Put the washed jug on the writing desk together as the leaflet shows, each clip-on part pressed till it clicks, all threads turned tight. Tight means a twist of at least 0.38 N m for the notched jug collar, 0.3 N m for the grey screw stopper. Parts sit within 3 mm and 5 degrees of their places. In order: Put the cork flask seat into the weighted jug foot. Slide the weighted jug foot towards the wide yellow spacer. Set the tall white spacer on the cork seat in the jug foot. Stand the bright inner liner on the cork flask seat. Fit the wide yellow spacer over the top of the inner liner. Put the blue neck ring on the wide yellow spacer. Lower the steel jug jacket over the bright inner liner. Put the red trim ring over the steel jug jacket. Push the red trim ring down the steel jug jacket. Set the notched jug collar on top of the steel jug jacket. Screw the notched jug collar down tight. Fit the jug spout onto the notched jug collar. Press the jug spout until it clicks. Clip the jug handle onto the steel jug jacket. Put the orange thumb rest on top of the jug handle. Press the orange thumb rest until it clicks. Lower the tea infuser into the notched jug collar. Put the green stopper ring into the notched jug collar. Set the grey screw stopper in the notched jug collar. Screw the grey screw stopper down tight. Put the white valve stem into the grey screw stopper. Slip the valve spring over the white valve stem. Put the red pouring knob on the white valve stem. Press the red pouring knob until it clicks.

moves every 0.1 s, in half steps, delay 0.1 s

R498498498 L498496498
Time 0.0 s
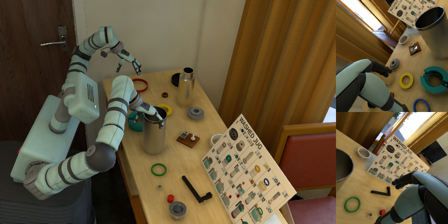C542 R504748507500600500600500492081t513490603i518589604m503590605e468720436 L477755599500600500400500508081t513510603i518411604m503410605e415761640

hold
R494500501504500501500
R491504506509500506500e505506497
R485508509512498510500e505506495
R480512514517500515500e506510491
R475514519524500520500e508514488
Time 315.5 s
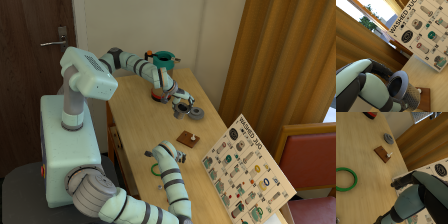C542 R531796494506600497558499581081t512491604i517583606m504588605e532765405 L538754547503600508403505475054t513490604i518423607m503425605e460726587

R447560560502508498500 L485460597500488500500
R450556557500512498500 L485462597502488500500
R460548547500514498500 L481466598502488498500
R470536535502512500500 L481468598502488498500
R482526520502508500500 L478468596502486500500e456488507
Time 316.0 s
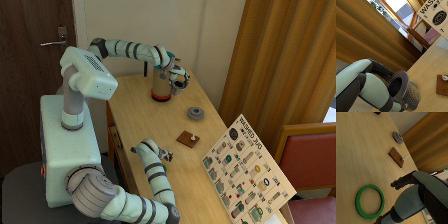C542 R520810508507600496566498575081t512491604i517583606m504588605e523774419 L534745572503600508407506465054t513490604i518423607m503425605e446720591

R491520506502504500500 L478472596502486500500
R498510498 L479476598502486500500
L477478598502486498500
R500498498500500500500 L475482599502484498500
L473484599502484500500
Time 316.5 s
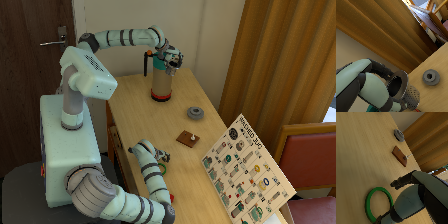C542 R518815510507600497568498573081t512491604i517583606m504588605e520777422 L528739600503600508412507453054t513490604i518423607m503425605e435716592

L473488601502484500500
L475492599502484498500
L476498595502486500500
L477502588502488500500
L480506573502492500500
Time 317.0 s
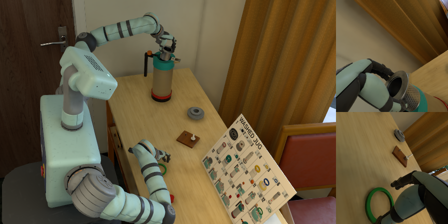C542 R518815510507600497568498573081t512491604i517583606m504588605e520777422 L520738631503600509420507440054t513490604i518423607m503425605e432715592

L484510552502496500500
L491514526
L497516507502498500500t498490499m501508499
L500508498
L499500496
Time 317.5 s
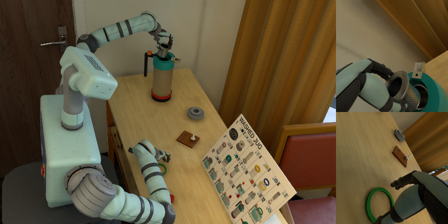C542 R518815510507600497568498573081t512491604i517583606m504588605e520777422 L518742639503600509422508438054t512490604i518423607m504425605e432717593

hold
hold
Lt501490499m500509499
hold
R501496496 L499496494
L498496492
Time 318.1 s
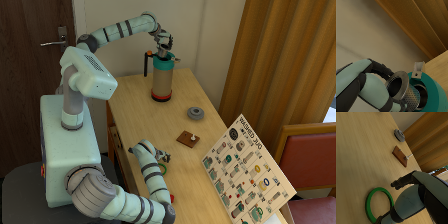C542 R518815510507600497568498573081t512491604i517583606m504588605e520777422 L518743639503599510422508438054t512490604i518423607m504425605e432717593

hold
hold
L498494498501500494500
L498494500504500487500
L498494500506502480500
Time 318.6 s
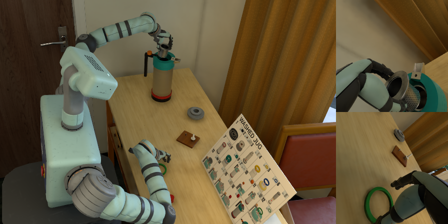C542 R519815510507600497568498573081t512491604i517583606m504588605e520777422 L519743639507599511422512438054t512490604i518423607m504425605e430717592

L498496498507502476500
L498496498506502478500
L498494498503502483500
hold
Lt501490500
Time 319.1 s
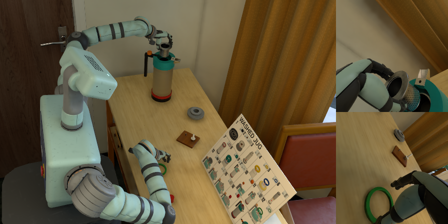C542 R518815510507600497568498573081t512491604i517583606m504588605e520776422 L519742639523596515425527440054t512490604i518423607m504425605e423714592

hold
hold
L497498496
L497502496
L498504498
L498506498
